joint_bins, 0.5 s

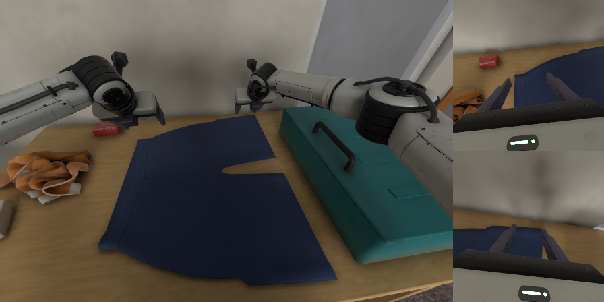R joints 91 24 -100 46 -108 48 -141, 798 -270 804, 67 -7 -74, -10 -99 0, 69. L joints 89 25 -82 83 53 -74 59, 685 104 868, 66 -2 -75, -3 -100 0, 97. Torso joints 202. Base. Head -14 41. Camera 151 -21 1179, 73 -19 -66, -25 -97 0

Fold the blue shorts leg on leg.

120 121 131 110 135 120 111 137 116 82 122 55 109 144 137 147 128 128 128 128 128 128
